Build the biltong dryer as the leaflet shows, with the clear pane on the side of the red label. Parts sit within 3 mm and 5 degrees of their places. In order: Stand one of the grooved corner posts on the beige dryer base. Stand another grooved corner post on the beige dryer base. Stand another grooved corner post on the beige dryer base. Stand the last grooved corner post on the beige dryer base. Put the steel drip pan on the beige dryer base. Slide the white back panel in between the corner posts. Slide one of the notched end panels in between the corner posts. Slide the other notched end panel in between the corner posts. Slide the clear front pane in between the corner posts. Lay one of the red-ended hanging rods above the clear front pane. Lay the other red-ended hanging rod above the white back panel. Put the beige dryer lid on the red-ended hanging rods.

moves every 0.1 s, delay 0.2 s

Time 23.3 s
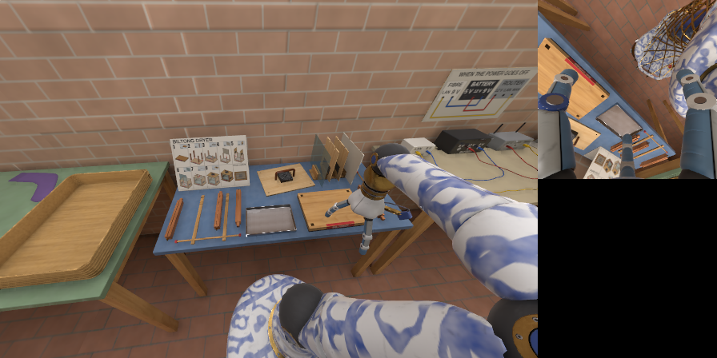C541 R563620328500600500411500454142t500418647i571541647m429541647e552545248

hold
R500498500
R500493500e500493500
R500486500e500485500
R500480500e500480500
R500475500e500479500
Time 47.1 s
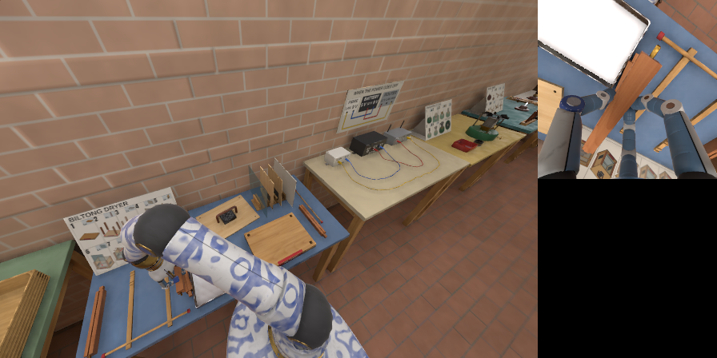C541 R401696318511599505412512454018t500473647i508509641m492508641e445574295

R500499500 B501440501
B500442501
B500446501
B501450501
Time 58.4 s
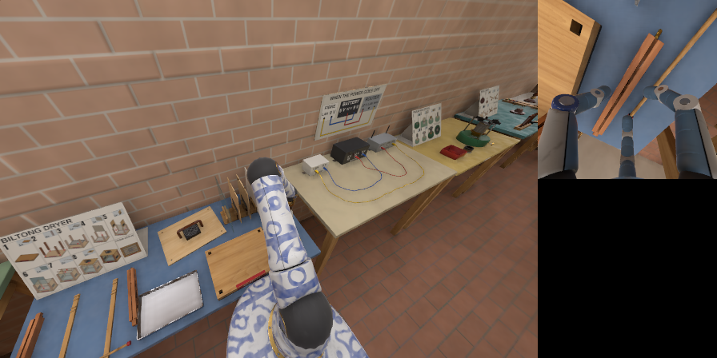C541 R513709385490599496589511545053t500465647i529517647m470517647e494582344

R500514499499500500500
R500516500
R499515500
R500514499
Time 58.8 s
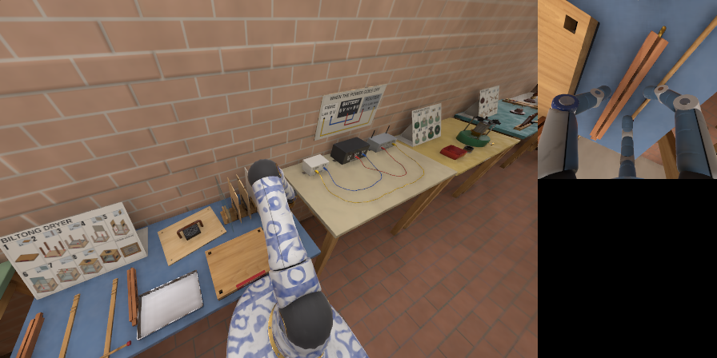C541 R513713384490599495589511545053t500465647i529517647m470517647e494584345

R500512500t500504500i498498500m503498500
R500508500t500509500i493496500m508495500
R500503500t500513500i490494500m511494500
Rt500504499i496498499m504497499
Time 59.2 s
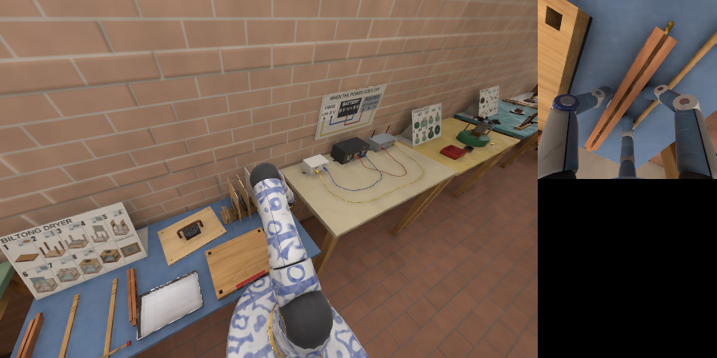C541 R513719384490599495589511545050t500467647i528516647m472516647e495589348

Rt500510495i487492494m513492493
Rt500520489i476486485m524486484
Rt500527485i471482479m529482479
Rt500527485i478482484m522482484
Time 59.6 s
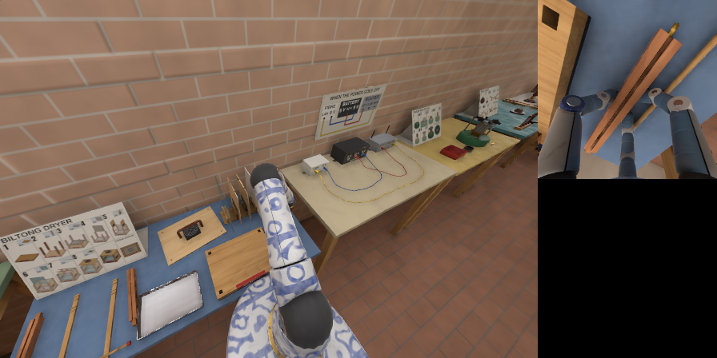C541 R513719384490599495589511545030t500475646i518512644m482512644e495589348

Rt500532482i487481489m513480488
Ri490482492m511481491
Rt500531483i490481491m510481490
Rt500530484i492480491m509480490
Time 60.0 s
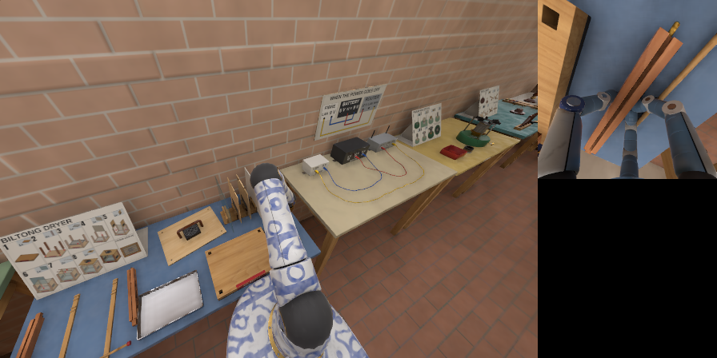C541 R513719384490599495589511545016t500475645i506511639m494510639e495589348

Rt500529484i493481491m507480491
R500499500t500528485i496482493m505481493
R500492500i498482494m503482494
R500484500t500528486i499483495m502482495
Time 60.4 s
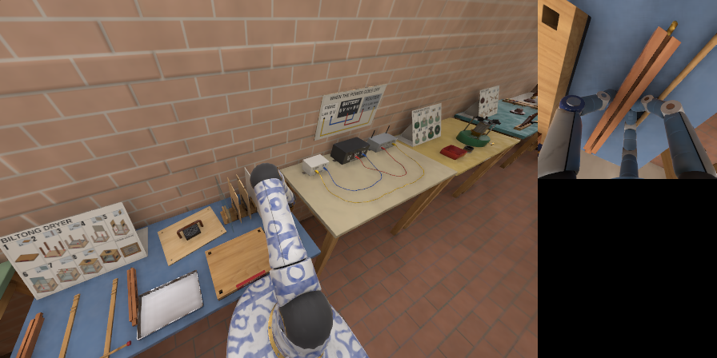C541 R513719384490599495589511545016t500474646i506509640m494509640e495589348

R500480500t500528486i501483496m501482495
R500479500500500499500i502483496m500482495
R500480500t500527486i503483497m498482496
R500484500i505484498m497482496e494491493
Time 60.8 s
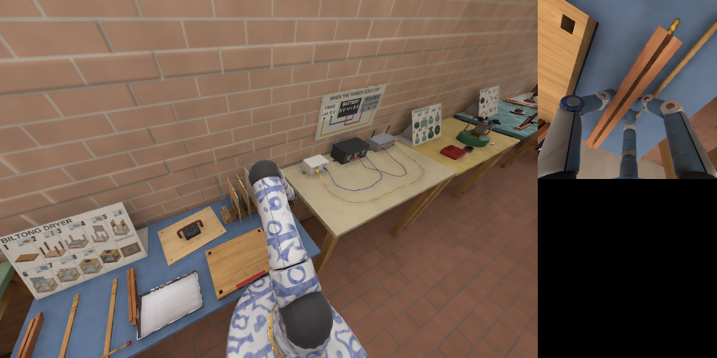C541 R513712385490599496589511545016t500474646i506509640m493509641e494585346

R500491500i506484498m496483497
Ri506484499
hold
Rt500525489i489490492m512490491
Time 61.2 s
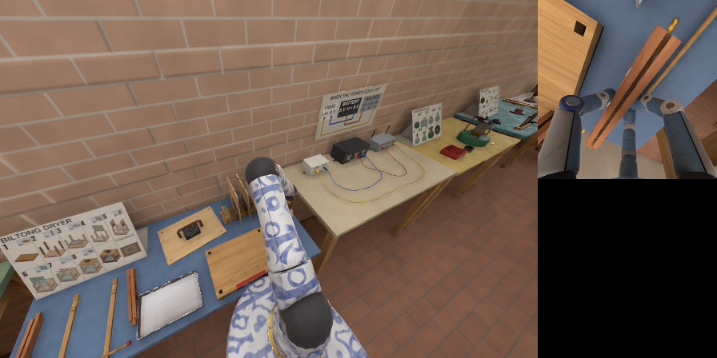C541 R513706384491599496589510545016t500473646i507508641m493508641e492580343

R500498499500501500500
R499494499503503499500
R497490499508506498500t500523490i492489493m509489492
R495484498513509496500t500522491i493490494m508489493
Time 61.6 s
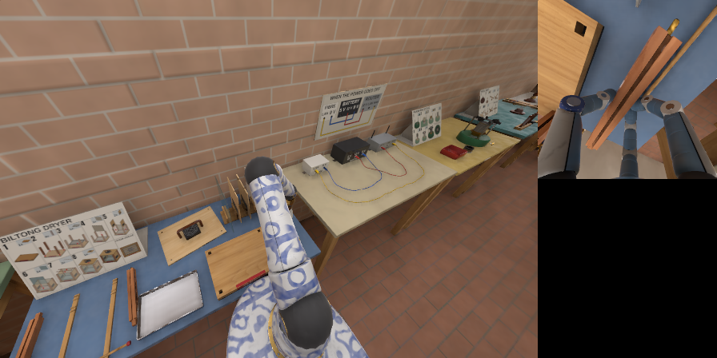C541 R513706384491600496589510544016t500474646i506510641m494510641e492580343

R494479497516512495500t500521491i494490494m507490493
R494479497515512495500t500520491i494490495m506490494
R495483497513510496500i495491495
R496487496512510496500t500519492i496491496m505491495e542475491
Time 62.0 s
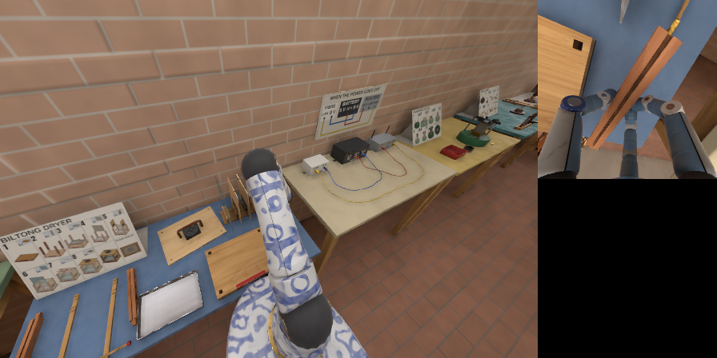C541 R511698384498598518595496530017t500474647i506510640m494510641e492569336

R497489494509509496500e568480498
R498485498509507497500e560488497
R496484501510506497500e530493495
R494486501511507497500e508496495
